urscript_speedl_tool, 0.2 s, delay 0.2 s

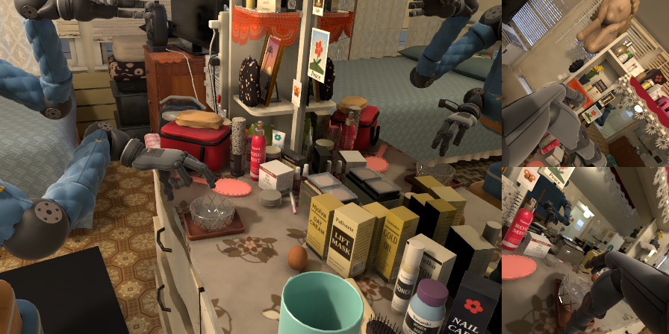R -123 460 787, 49 87 -1, 86 -49 -18, 96, tips 17 -12 122, 29 106 123, 6 106 125, -13 40 70. L -268 80 968, 90 0 -43, -43 -3 -90, 96, tips 17 13 122, 29 -106 124, 6 -107 125, -18 -107 121. Camera 1369, 2 45 89, 100 -4 0

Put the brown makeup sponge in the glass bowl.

speedl(in_tool([-0.002, 0.022, -0.020, 0.03, 0.03, 0.02]), a=5) # right
rq_move(26) # right
set_thumb([-0.001, 0.046, 0.013]) # right
set_index([-0.003, -0.066, 0.010]) # right
set_middle([0.000, -0.046, 0.000]) # right
set_ring([0.000, 0.000, 0.000]) # right
speedl(in_tool([0.000, 0.000, 0.000, 0.00, 0.00, 0.00]), a=5) # left
rq_move(0) # left
set_thumb([0.000, 0.000, 0.000]) # left
set_index([0.000, 0.000, 0.000]) # left
set_middle([0.000, 0.000, 0.000]) # left
set_ring([0.000, 0.000, 0.000]) # left
